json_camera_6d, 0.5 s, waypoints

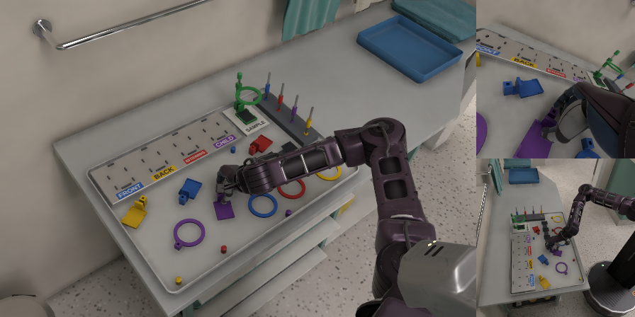R -42 86 1106, -30 67 68, -25 -74 62, 27, tips 13 12 104, 13 67 105, 5 36 62, -8 34 55, -18 33 50. Base. Camera 1684, 7 -65 -76
{"arm": {"position": [-0.042, 0.086, 1.106], "rotation": [-0.921, -0.015, -0.390, -0.250, -0.744, 0.619], "gripper": 0.027, "thumb": [0.013, 0.012, 0.104], "index": [0.013, 0.067, 0.105], "middle": [0.005, 0.036, 0.062], "ring": [-0.008, 0.034, 0.055], "little": [-0.018, 0.033, 0.050]}, "base": [0.000, 0.000, 0.000]}

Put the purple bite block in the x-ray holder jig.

{"arm": {"position": [-0.042, 0.086, 1.106], "rotation": [-0.921, -0.015, -0.390, -0.250, -0.744, 0.619], "gripper": 0.014, "thumb": [0.013, 0.021, 0.104], "index": [0.013, 0.058, 0.105], "middle": [0.005, 0.036, 0.062], "ring": [-0.008, 0.034, 0.055], "little": [-0.018, 0.033, 0.050]}, "base": [0.000, 0.000, 0.000]}
